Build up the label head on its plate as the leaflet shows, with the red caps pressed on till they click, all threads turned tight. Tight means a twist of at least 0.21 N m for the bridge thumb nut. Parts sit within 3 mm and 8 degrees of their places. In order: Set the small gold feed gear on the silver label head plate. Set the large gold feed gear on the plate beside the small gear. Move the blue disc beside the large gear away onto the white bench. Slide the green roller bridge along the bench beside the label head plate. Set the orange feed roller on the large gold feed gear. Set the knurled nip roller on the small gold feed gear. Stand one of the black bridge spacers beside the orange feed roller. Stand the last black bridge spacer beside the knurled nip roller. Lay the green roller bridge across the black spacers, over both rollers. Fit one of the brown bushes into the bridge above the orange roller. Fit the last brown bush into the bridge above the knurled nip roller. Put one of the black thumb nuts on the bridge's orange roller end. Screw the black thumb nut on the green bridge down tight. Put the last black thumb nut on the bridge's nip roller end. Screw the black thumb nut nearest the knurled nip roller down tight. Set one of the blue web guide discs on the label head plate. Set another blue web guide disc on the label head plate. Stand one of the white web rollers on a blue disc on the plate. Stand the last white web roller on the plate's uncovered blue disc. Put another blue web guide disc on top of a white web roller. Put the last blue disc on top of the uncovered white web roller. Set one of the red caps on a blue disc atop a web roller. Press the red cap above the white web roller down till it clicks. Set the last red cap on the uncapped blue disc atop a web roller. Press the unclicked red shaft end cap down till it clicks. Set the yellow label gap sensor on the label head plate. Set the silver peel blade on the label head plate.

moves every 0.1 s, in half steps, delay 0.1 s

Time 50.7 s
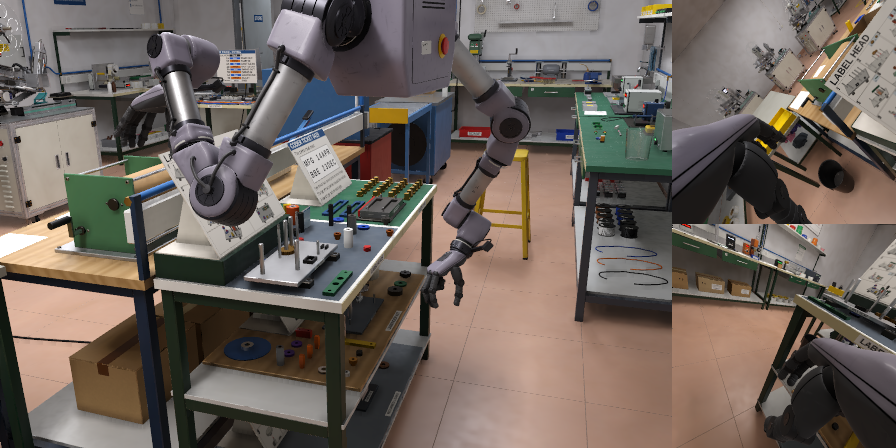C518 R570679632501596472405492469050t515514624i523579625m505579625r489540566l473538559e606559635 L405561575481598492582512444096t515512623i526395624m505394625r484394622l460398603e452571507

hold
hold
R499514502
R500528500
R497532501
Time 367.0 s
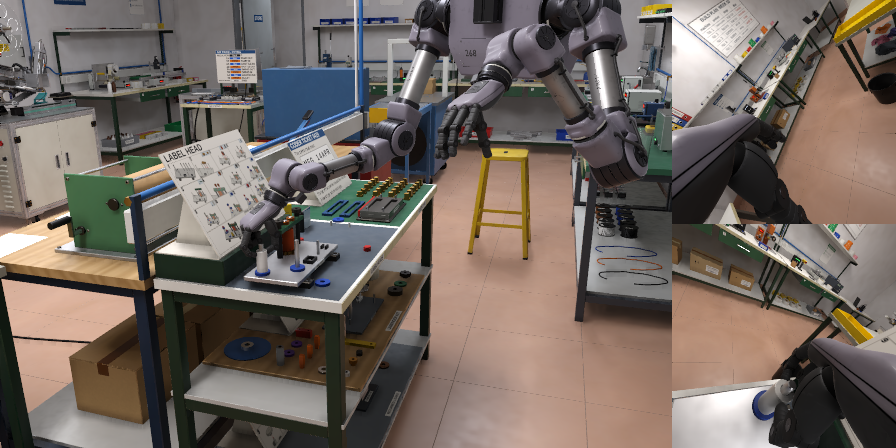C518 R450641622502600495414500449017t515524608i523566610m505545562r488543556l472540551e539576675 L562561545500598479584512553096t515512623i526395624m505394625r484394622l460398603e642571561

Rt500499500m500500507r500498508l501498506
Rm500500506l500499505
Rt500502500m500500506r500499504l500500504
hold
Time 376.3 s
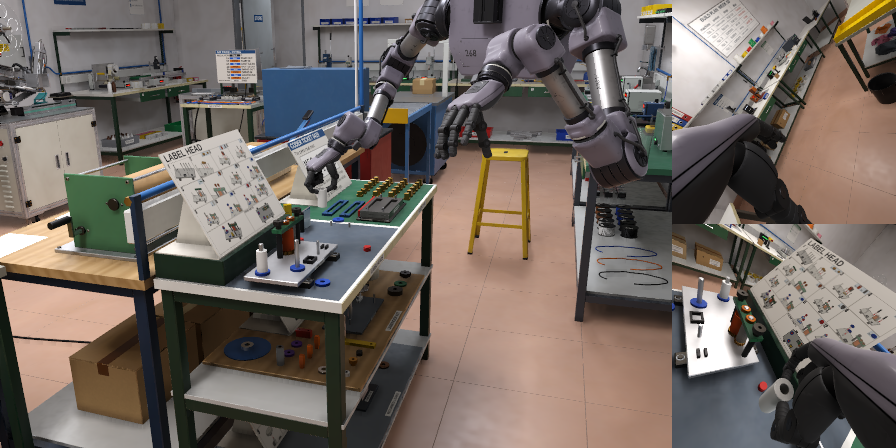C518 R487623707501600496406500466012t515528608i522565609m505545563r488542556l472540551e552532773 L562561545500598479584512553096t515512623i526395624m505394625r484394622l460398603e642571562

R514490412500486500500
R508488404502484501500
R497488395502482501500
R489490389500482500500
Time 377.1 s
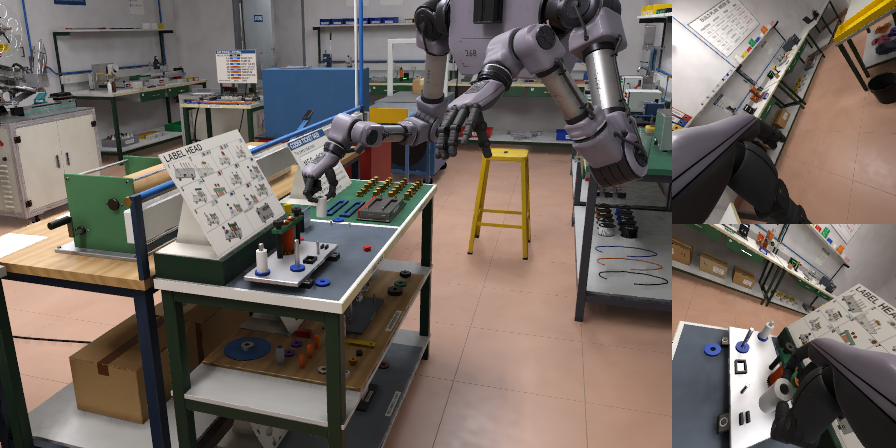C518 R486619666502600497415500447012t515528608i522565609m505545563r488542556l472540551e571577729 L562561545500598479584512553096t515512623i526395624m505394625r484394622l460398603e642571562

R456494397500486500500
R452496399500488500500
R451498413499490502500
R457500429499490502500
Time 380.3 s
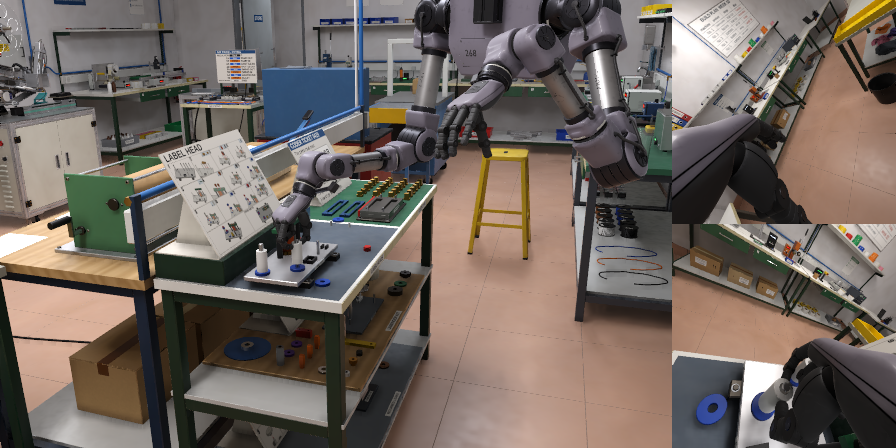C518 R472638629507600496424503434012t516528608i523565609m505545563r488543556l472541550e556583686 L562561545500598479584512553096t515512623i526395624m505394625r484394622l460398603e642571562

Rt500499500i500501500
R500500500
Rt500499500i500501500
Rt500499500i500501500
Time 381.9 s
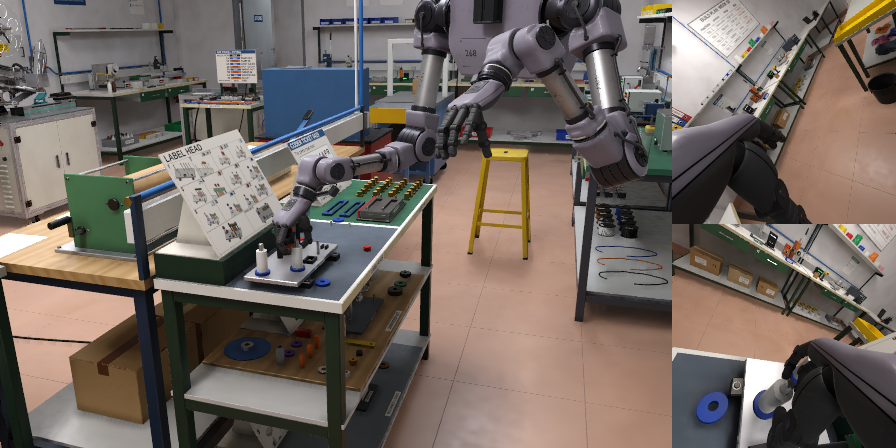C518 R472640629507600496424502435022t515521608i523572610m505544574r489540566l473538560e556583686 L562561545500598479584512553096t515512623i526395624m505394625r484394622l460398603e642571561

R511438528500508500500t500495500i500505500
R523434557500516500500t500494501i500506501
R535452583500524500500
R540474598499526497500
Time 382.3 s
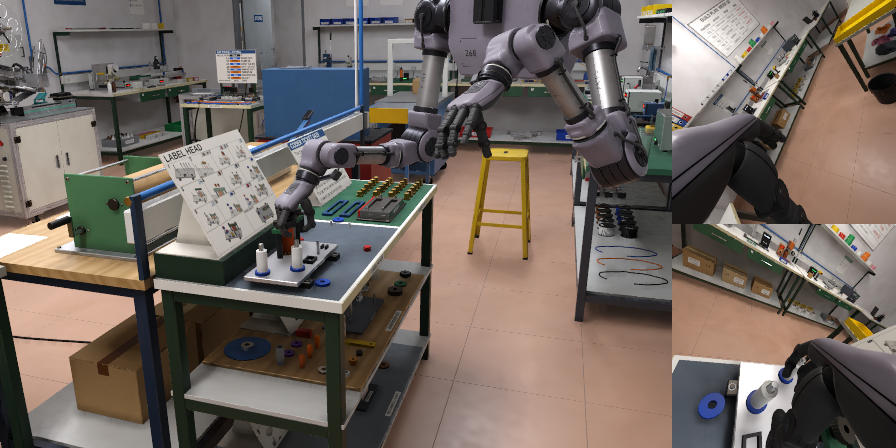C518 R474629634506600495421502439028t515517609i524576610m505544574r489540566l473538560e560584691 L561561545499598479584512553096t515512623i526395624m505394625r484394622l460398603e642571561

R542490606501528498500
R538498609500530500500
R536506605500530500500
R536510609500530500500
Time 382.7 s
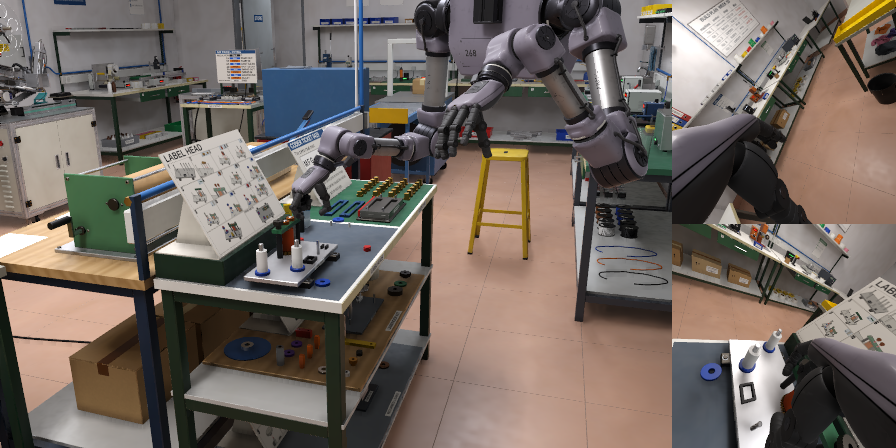C518 R481625652506600494412502453031t515515609i524578611m505544574r489540566l473538560e570583711 L562561545499598479584512553096t515512623i526395624m505394625r484394622l460398603e642571561

R532514607500528500500
R530516611502530501500
R527518608502530501500
R525522607500530500500
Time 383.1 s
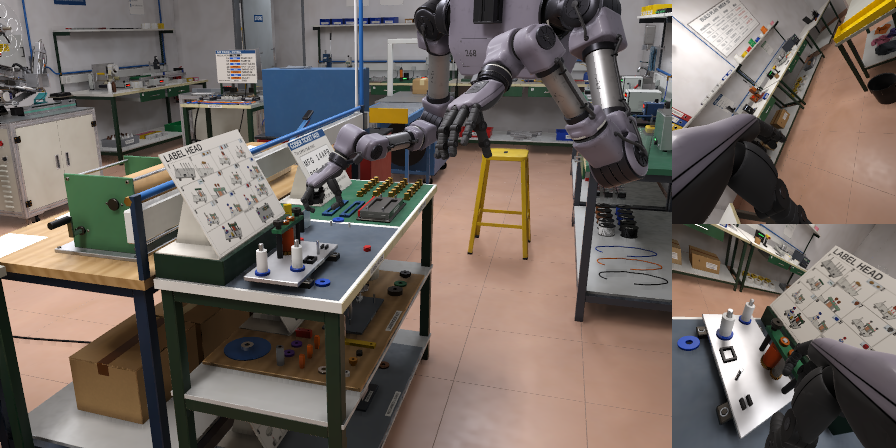C518 R489628678504600493403502476031t515515609i524578611m505544574r489540566l473538560e578574735 L562561545499598479584512553096t515512623i526395624m505394625r484394622l460398603e642571561

R522524608500530500500
R521524610502530501500
R520526609502528501500
R516528607500528500500
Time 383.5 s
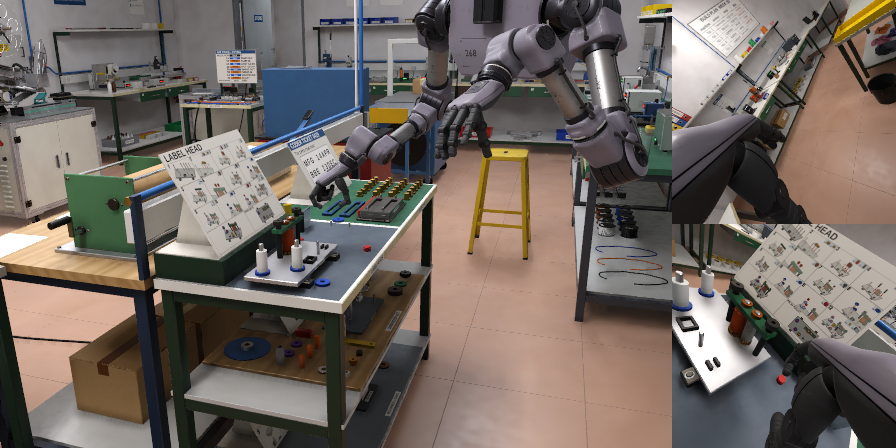C518 R494632701502600493400502498031t515515609i524578611m505544574r489540566l473538560e579560755 L562561545499598479584512553096t515512623i526395624m505394625r484394622l460398603e642571561

R514530610500530500500
R512530609499530502500
R511532611501530503500
R509532607502528501500
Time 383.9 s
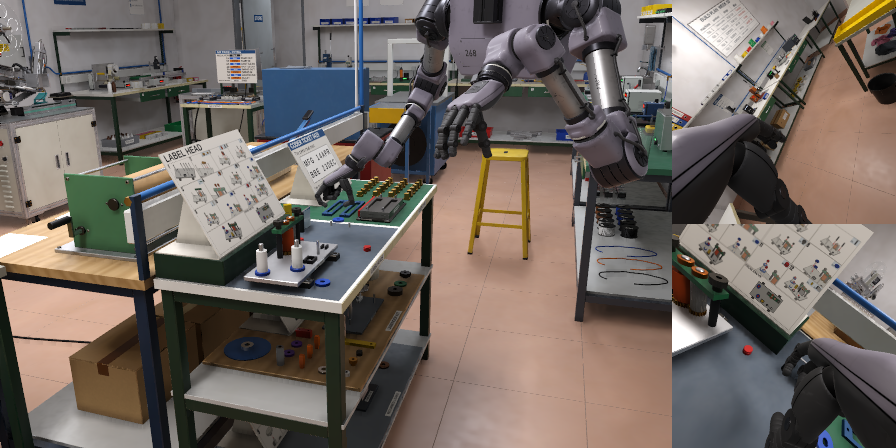C518 R498638724500600493402501518031t515515609i524578611m505544574r489540566l473538560e575546767 L562561545499598479584512553096t515512623i526395624m505394625r484394622l460398603e642571561

R504536606500528500500
R504538604500528500500
R503538594502526501500
R503534575502522501500
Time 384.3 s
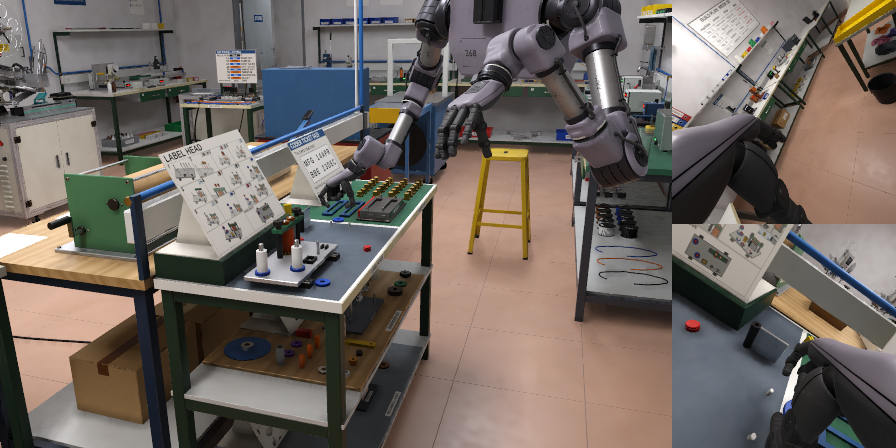C518 R499646746498600493407501537031t515515609i524578611m505544574r489540566l473538560e573541770 L562561545499598479584512553096t515512623i526395624m505394625r484394622l460398603e642571561

R500528549500514500500
R499522528500508500500
R500514514
R501506506
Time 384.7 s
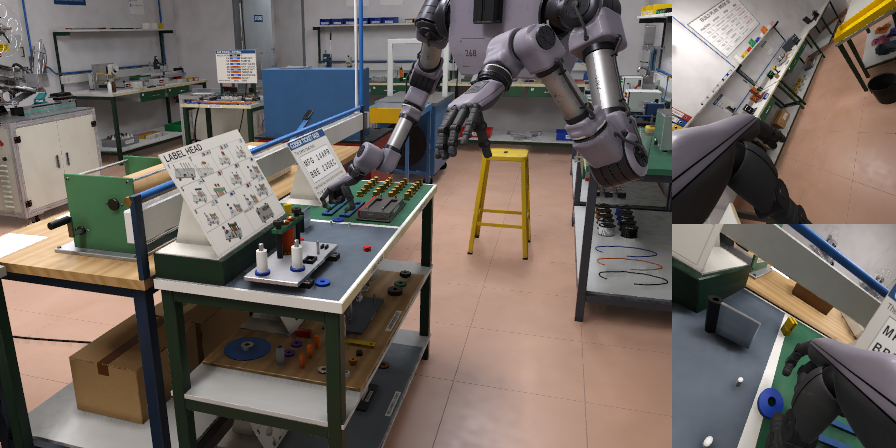C518 R499652758497600493412501548031t515515609i524578611m505544574r489540566l473538560e573543769 L562561545499598479584512553096t515512623i526395624m505394625r484394622l460398603e642571561

hold
hold
R500500500
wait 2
R500520500
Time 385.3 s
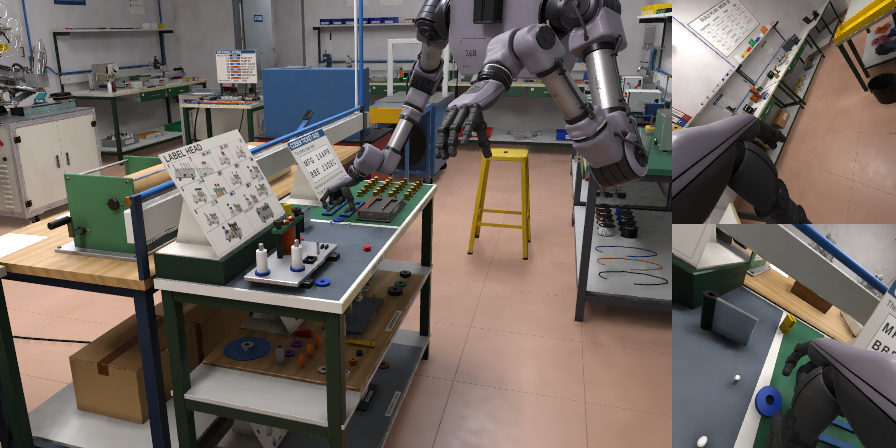C518 R499653759497600494412500548031t515515609i524578611m505544574r489540566l473538560e573544768 L562561545500598479584512553096t515512623i526395624m505394625r484394622l460398603e642571561

R501540498500502500500
R505544496
R504532498
R502518501
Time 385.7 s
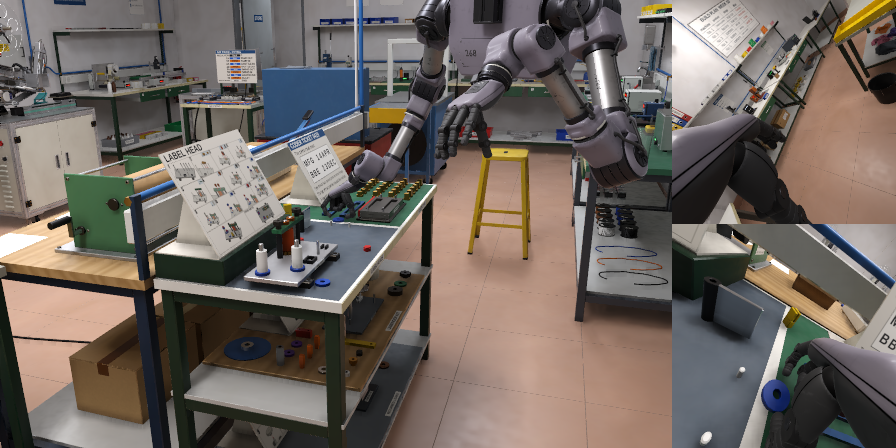C518 R500659758497600493413500549031t515515609i524578611m505544574r489540566l473538560e575550764 L562561545500598479584512553096t515512623i526395624m505394625r484394622l460398603e642571562

Ri500501501
Rt500503500i500497500
Rt500507500i499494500
Rt500510500i499495500
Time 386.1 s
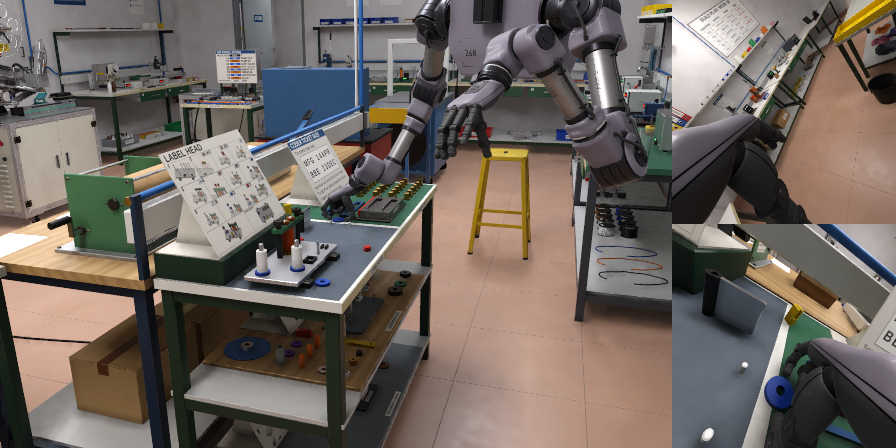C518 R500661758497600494413500549030t515516609i524577610m505544574r489540566l473538560e575552762 L561561545499598479584512553096t515512623i526395624m505394625r484394622l460398603e642571562

Rt500506500i499495500
Ri499495500
Rt500498500i500498500
Rt501501499i500497499m500500498r500500498l500500498
Rt501505499i500495498m500500497r500500497
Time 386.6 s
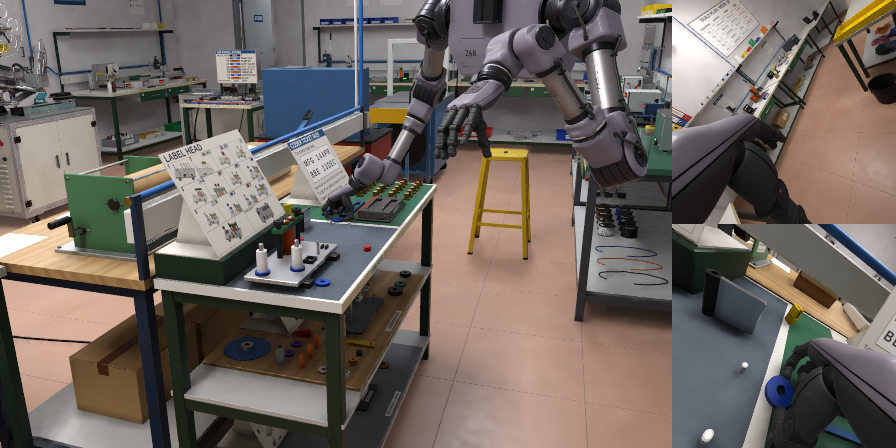C518 R499661758497600494413500549022t515521608i523571609m505544574r489540566l473538560e575552762 L561561545499598479584512553096t515512623i526395624m505394625r484394622l460398603e642571562

Rm500500497l500500497
Rt501507499i500494499m500500497r500500497
Rm500500497r500500497l500500498
Rm500500497l500500498
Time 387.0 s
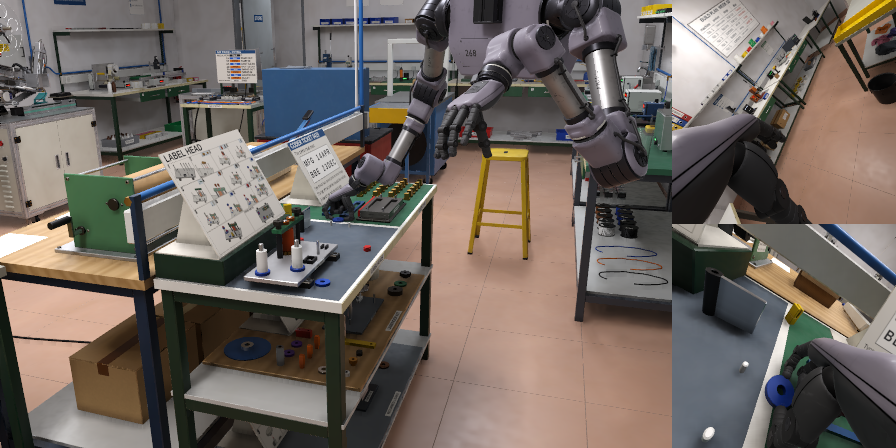C518 R500661758497600494413500549021t515522608i523571609m505544570r489540562l473538557e575552762 L562561545499598479584512553096t515512623i526395624m505394625r484394622l460398603e642571561

R500502500502500501500m500500497r500500497l500500498
hold
Rt500506499i499494498m500500497r500501497l500501498
hold
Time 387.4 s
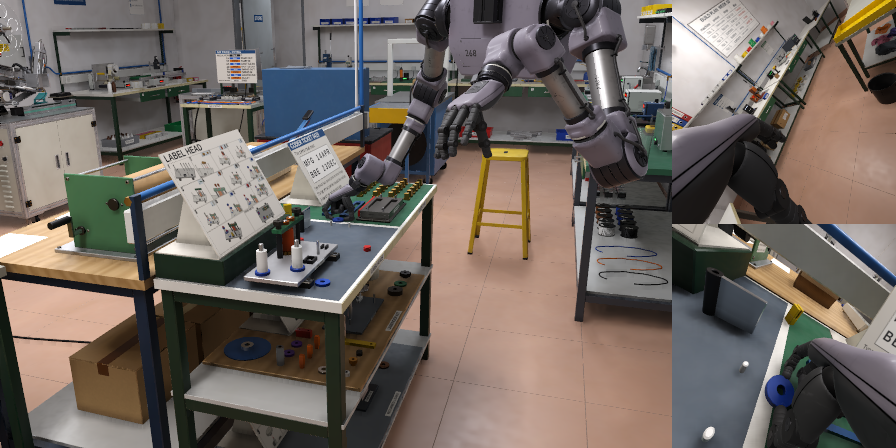C518 R500661758497600494413500549021t515522608i523571609m505544567r489540559l473538555e575553762 L562561545499598479584512553096t515512623i526395624m505394625r484394622l460398603e642571561

R500492500m500500497r500501498l500501498
R500474500
R494450487t501505499i499495499m500501498r500501499l500501498
R484432464500496500500t502503500i500497500r500502499
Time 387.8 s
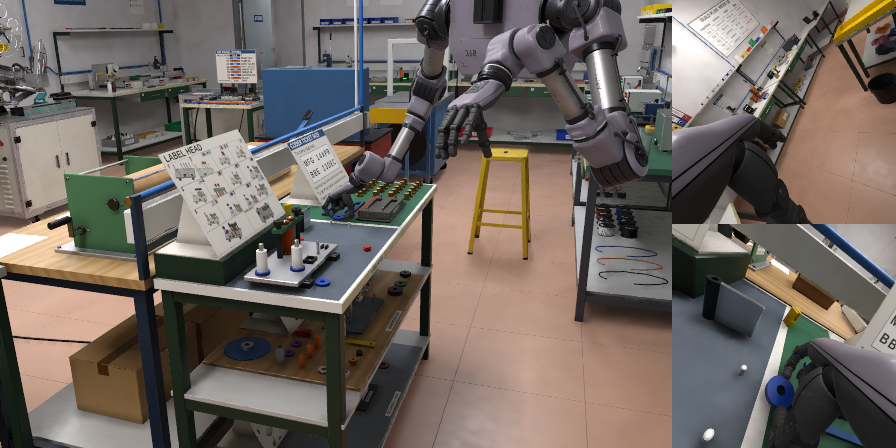C518 R500659758497600494413500549021t514522608i523570609m505544564r488541557l473539553e575550764 L562561545500598479584512553096t515512623i526395624m505394625r484394622l460398603e642571561

R475428438500492500500m500501501r500501500l500501500
R471434421500490500500i500496499m500500502r500500501l500500501
R469442410500490500500t500504499
R466450403500490500500
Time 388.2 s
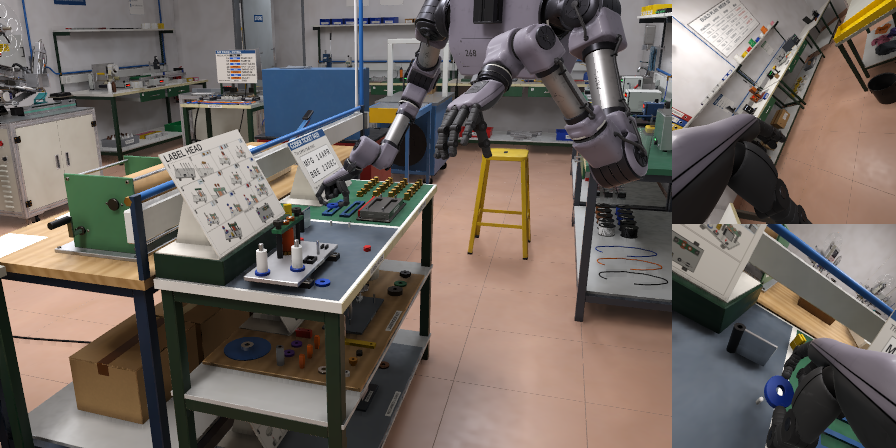C518 R495643745497600494410500544022t516521609i523571610m505545564r488542557l472540552e571542770 L562561545500598479584512553096t515512623i526395624m505394625r484394622l460398603e642571561

R465456405500490500500t500503499i500497499
R464460402498488499500r500500501
R462462401498488499500m500500501l500500501
R462466399500488500500r500499501
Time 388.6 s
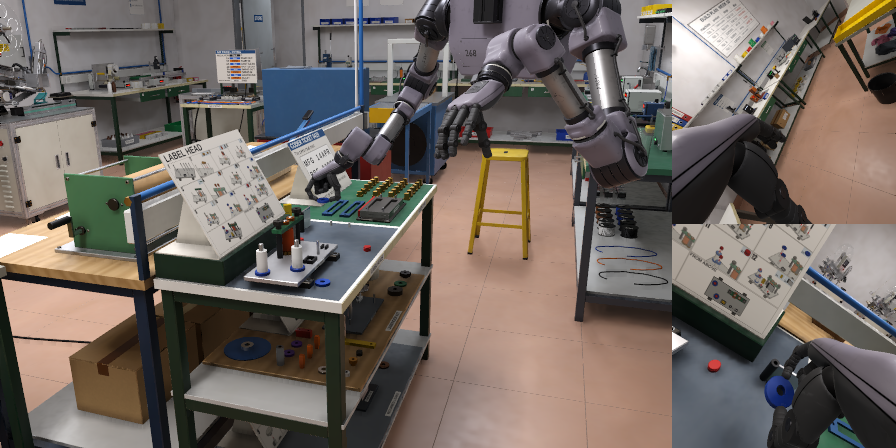C518 R487634725498600494407500537022t515521608i523571610m505545565r488542558l472540552e568547767 L562561545500598479584512553096t515512623i526395624m505394625r484394622l460398603e642571562

R462468399500488500500m500499502r500499501l500499501
R464472400500488500500
R462472399500488500500
R461474396500488500500
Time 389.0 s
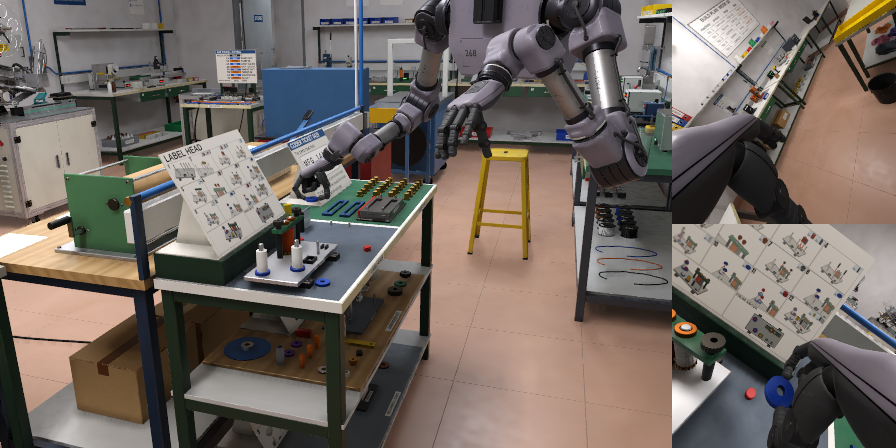C518 R479627704498600494404500529021t515521608i523571610m505544567r488541559l473539554e567562753 L562561545500598479584512553096t515512623i526395624m505394625r484394622l460398603e642571562

R462476394500488500500
R463480397500488500500
R461480396499488502500
R460482397499488502500
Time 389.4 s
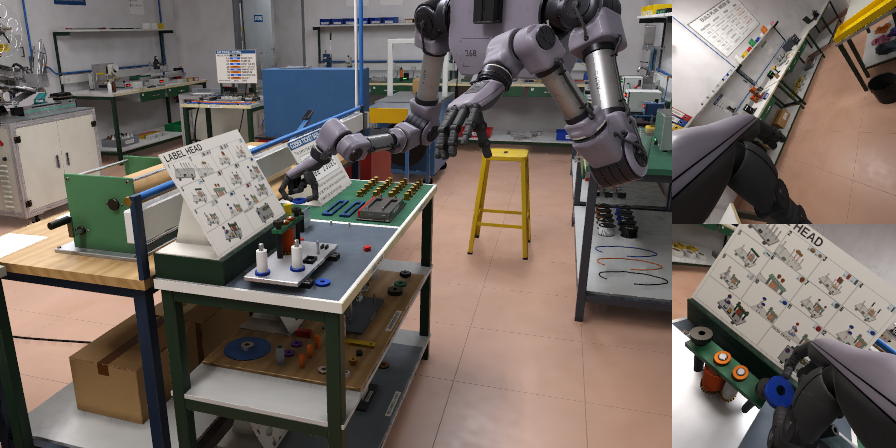C518 R471622681499600493402500520021t515521608i523571610m505544567r488541559l473539554e565577729 L562561545500598479584512553096t515512623i526395624m505394625r484394622l460398603e642571562

R460486397500488500500
R463488397500488500500
R462490394500488500500
R461494396500488500500
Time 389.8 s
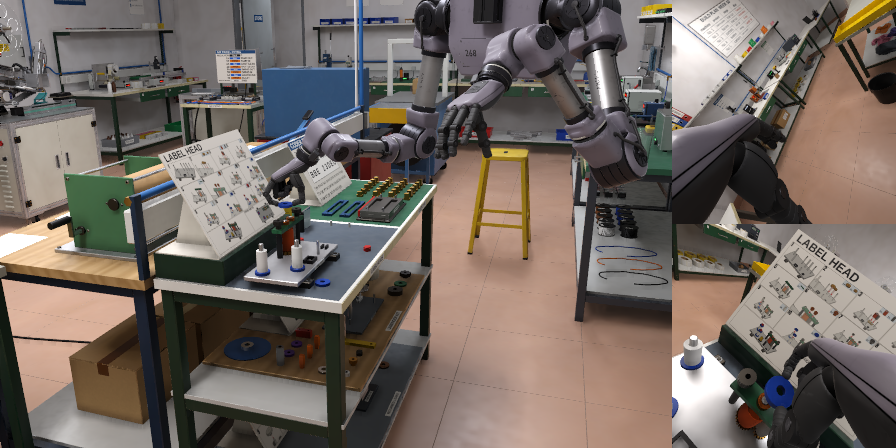C518 R463619660499600493401500511021t515521608i523571610m505544567r488541559l473539554e558583704 L562561545500598479584512553096t515512623i526395624m505394625r484394622l460398603e642571562

R461500396499488502500
R462506399499488502500
R467516406500490500500t501504499i500496498m500501499
R471526418500492500500i500495498m500501498r500501499l500501499
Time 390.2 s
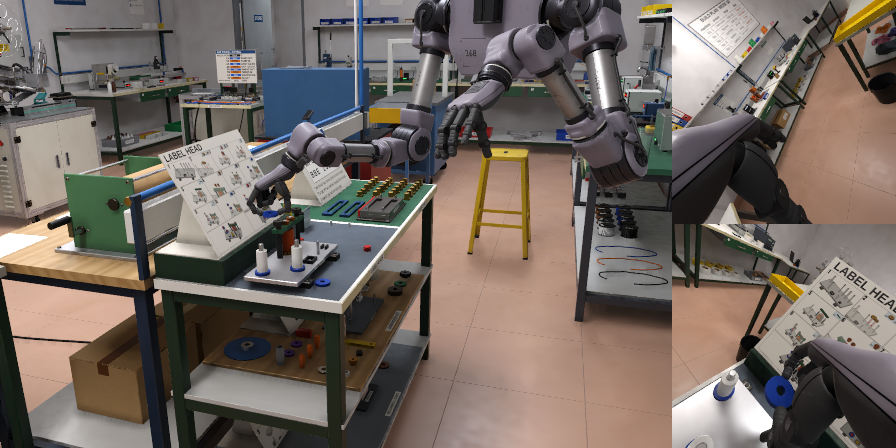C518 R454620638500600493400500503021t515521608i523571610m505544567r488541559l473539554e551581683 L562561545500598479584512553096t515512623i526395624m505394625r484394622l460398603e642571562

R479532442500494500500t501505499r500501498l500501498
R488532469499496502500t501506499i500494498m500500498
R495524490t501507499m500500498r500501498
R499516497t501505499i500495498
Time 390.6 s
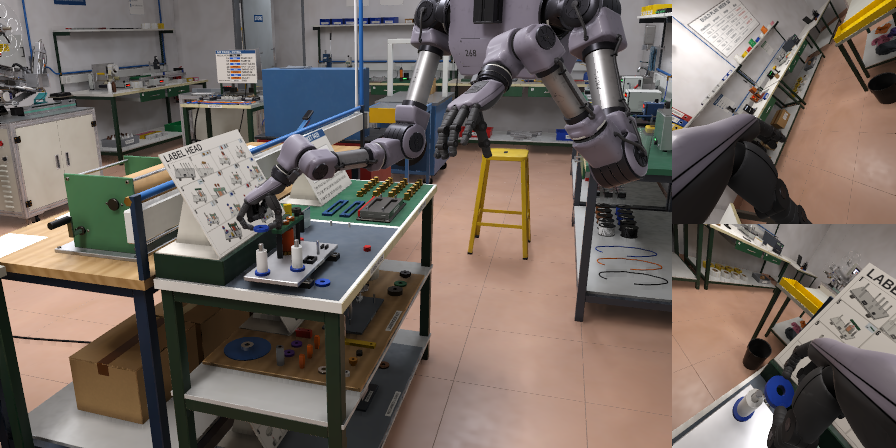C518 R451626627500600493400500499021t515521608i523570609m505545564r488542557l472540552e546578672 L562561545499598479584512553096t515512623i526395624m505394625r484394622l460398603e642571562

Rt501503500i500497499
Rm500500501r500499501l500500501
Rm500500502r500499502
Ri500497499m500500503
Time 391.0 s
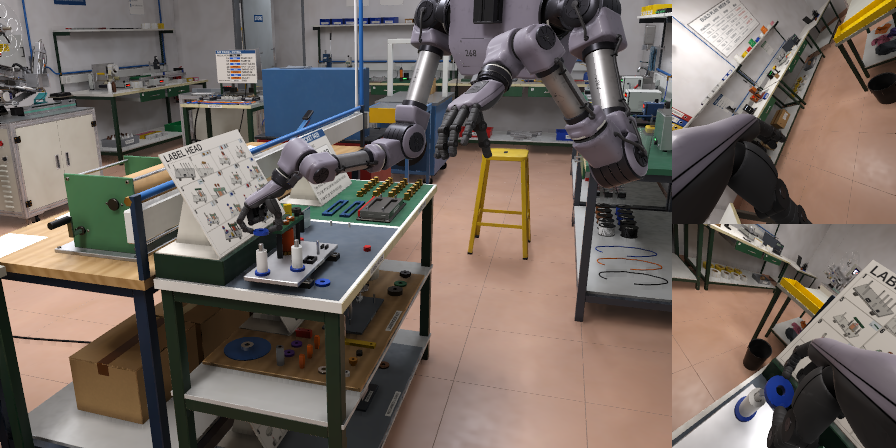C518 R451627627500600493400500499022t515521609i523570609m505545564r488542557l472540552e546578672 L562561545500598479584512553096t515512623i526395624m505394625r484394622l460398603e642571561

Rt500503499r500500502l500499501
hold
hold
R499510490499500497500
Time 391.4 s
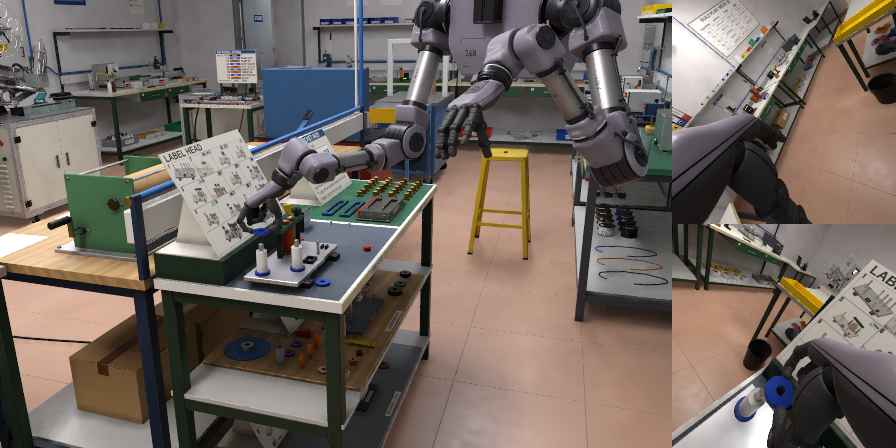C518 R451627627500600493400500499022t515521609i523570609m505545566r488542559l473539553e546578672 L562561545500598479584512553096t515512623i526395624m505394625r484394622l460398603e642571561

R499518483
R498518480499500497500
R500516486
R501512491498500499500
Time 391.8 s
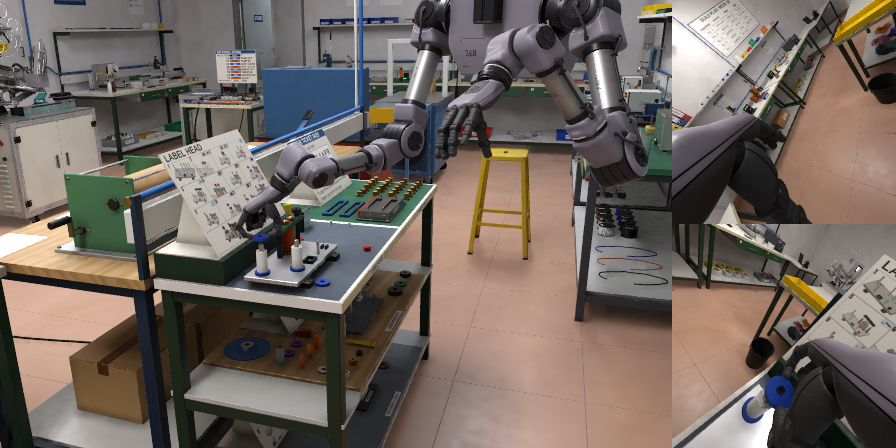C518 R450631624502600493400502499022t515521608i523570609m505545566r488542559l473539553e544577670 L562561545500598479584512553096t515512623i526395624m505394625r484394622l460398603e642571562

R502512497
R500510500
R499510502
R500508500
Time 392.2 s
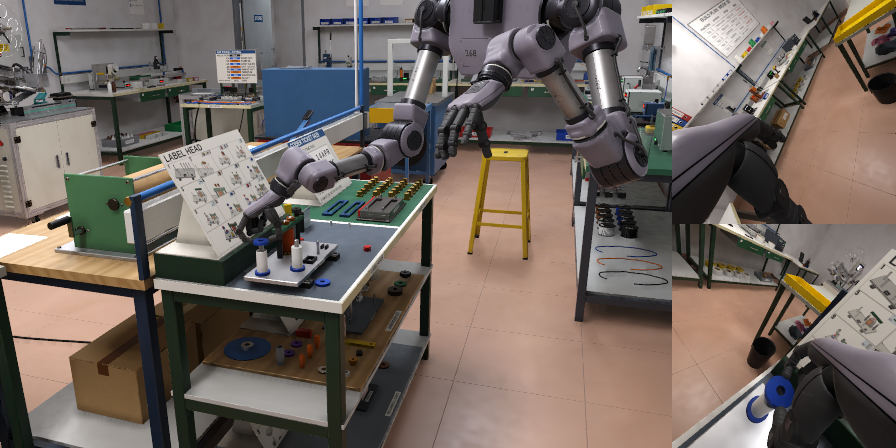C518 R450633623502600492400502499022t515521608i523570609m505545566r488542559l473539553e544576669 L562561545500598479584512553096t515512623i526395624m505394625r484394622l460398603e642571562

R500508500
R500506500
hold
hold
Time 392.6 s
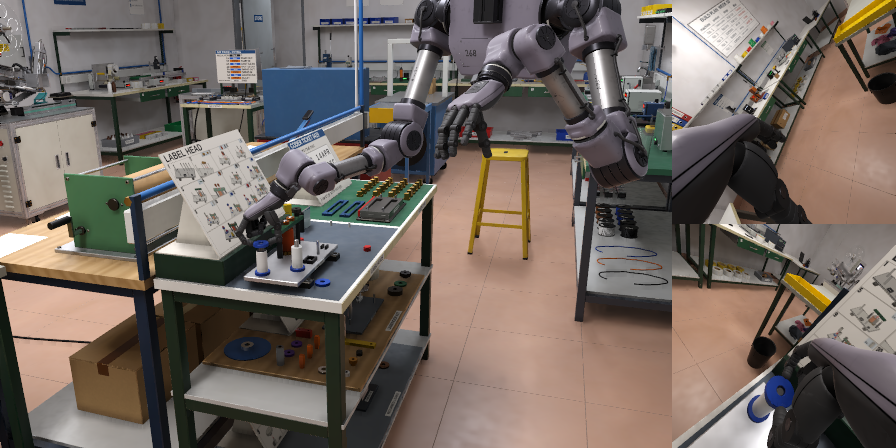C518 R450634623502600492400502499022t515521608i523570609m505545566r488542559l473539553e543576669 L562561545499598479584512553096t515512623i526395624m505394625r484394622l460398603e642571561

hold
R500506500
R502512501
R502516501
R500514500t501502500i500498500
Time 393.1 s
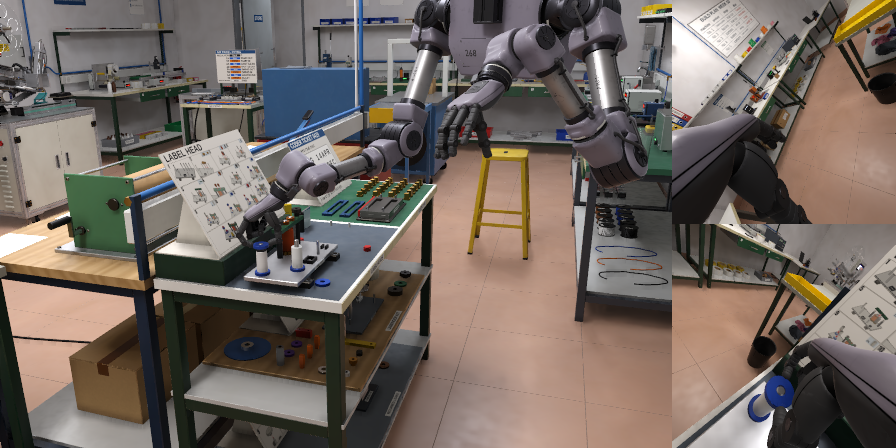C518 R450635623502600492400502499022t515521608i523570609m505545566r488542559l473539553e543576669 L562561545500598479584512553096t515512623i526395624m505394625r484394622l460398603e642571561

R500508500t500501500i500499500
Rt500499500i500501500
hold
Rt500499500i500501500
Rt500499500i500501500
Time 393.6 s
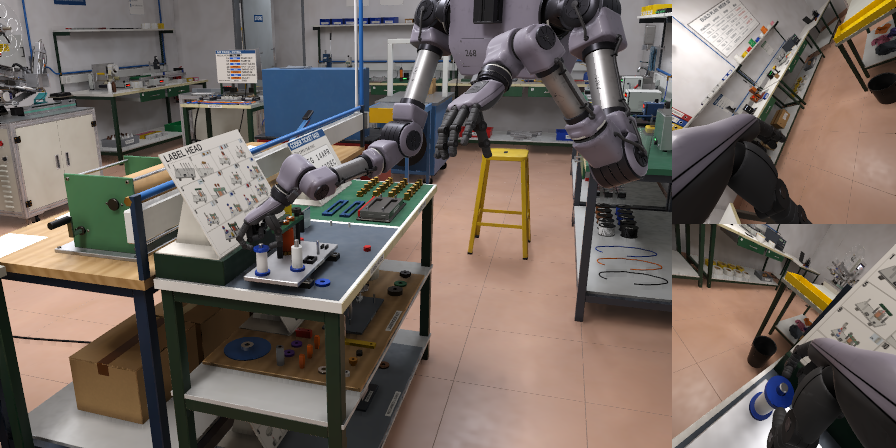C518 R451637623502600492400502499023t515520609i523572609m505545566r488542559l473539553e543576669 L562561545500598479584512553096t515512623i526395624m505394625r484394622l460398603e642571561

Rt500496501i500503500
Rt500495500i500505500m500499502r500499502l500499502
Rm500499505r500499504l500499504
Rm500500505r500499505l500499505
Rt501500500i500501500m500500505r500499504
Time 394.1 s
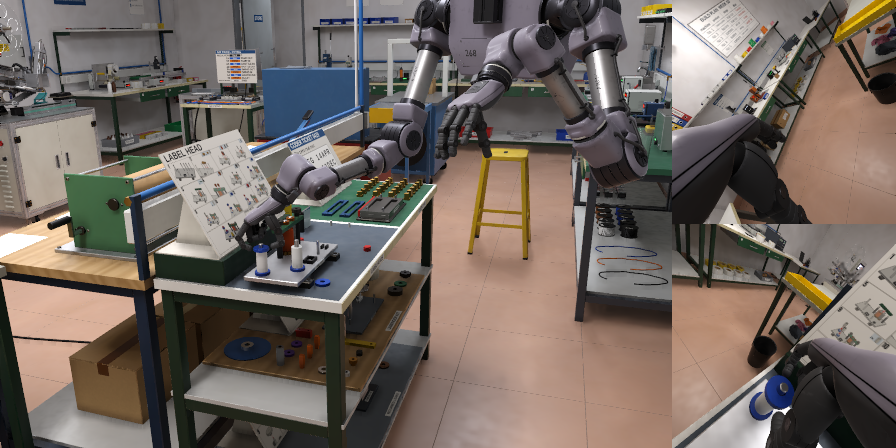C518 R451637623502600492400502499030t515515609i524576610m505544568r488541561l473538555e543576669 L562561545500598479584512553096t515512623i526395624m505394625r484394622l460398603e642571561

Rr500499503l500500502
Rm500500502l500500501
Rm500500501l500500501
Rm500500501r500500501
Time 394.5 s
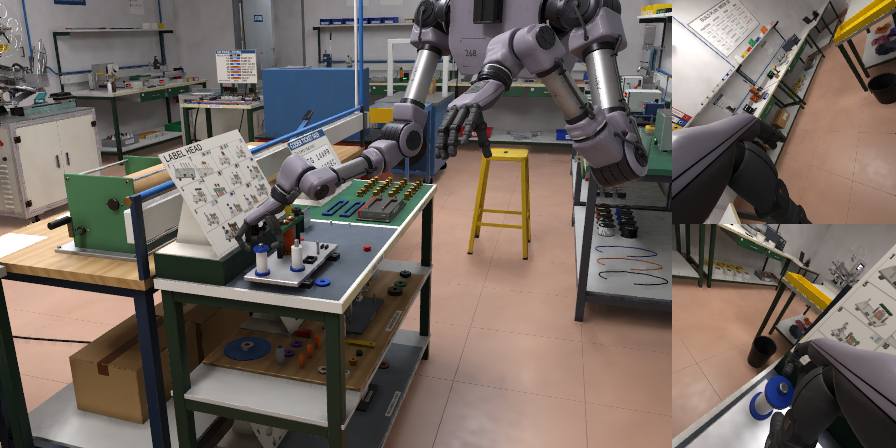C518 R451637623502600492400502499031t515515609i524577610m505544573r489540565l473538559e543576669 L562561545500598479584512553096t515512623i526395624m505394625r484394622l460398603e642571561

hold
R500498500
R500482500
R500462500
R500452500
R500454500
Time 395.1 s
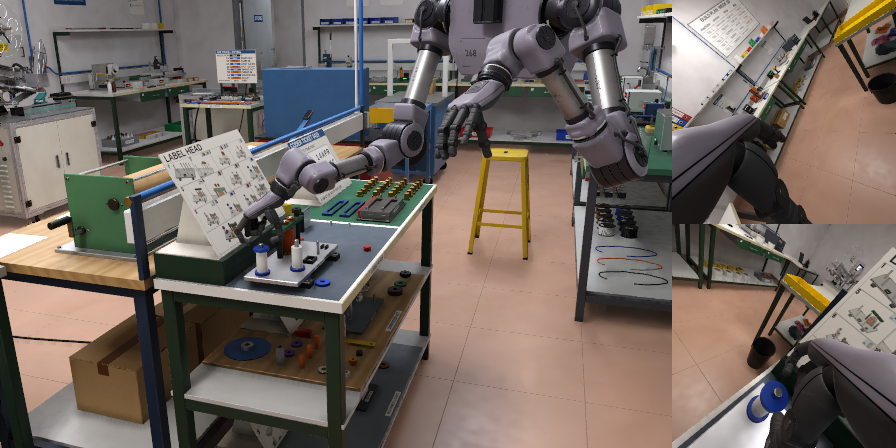C518 R451632623502600492400502499031t515515609i524577610m505544574r489540566l473538559e544576669 L562561545499598479584512553096t515512623i526395624m505394625r484394622l460398603e642571561

R500470500
hold
R500498500
hold
B500501500
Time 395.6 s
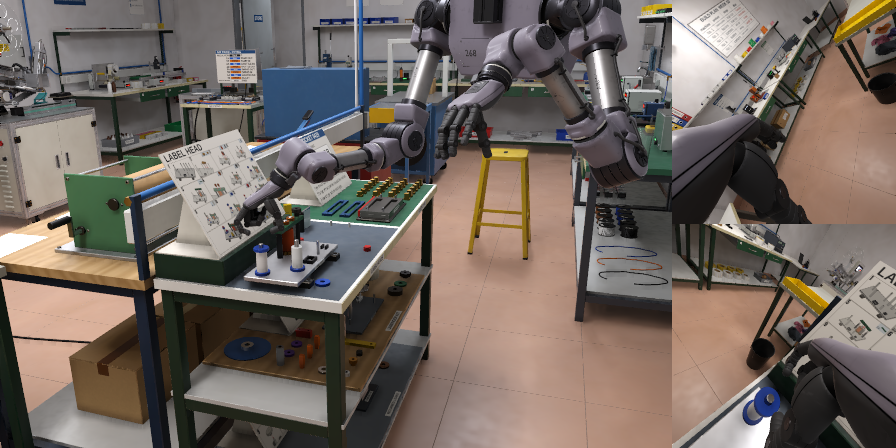C518 R451627623502600492400502499031t515515609i524577610m505544574r489540566l473538559e544576669 L562561545500598479584512553096t515512623i526395624m505394625r484394622l460398603e642571561

B502507498
B505517494
B509530490
B513543487
